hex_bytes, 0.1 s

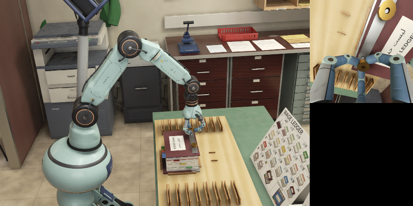R 134 925 1567, 1 100 0, -99 1 14, 21, tips 0 -14 131, 18 10 131, -18 10 132. Base. Camera 1058, -2 44 90, 100 5 0

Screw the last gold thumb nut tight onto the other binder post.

7FF80181C800801838F65800800800800800800800800800800800800
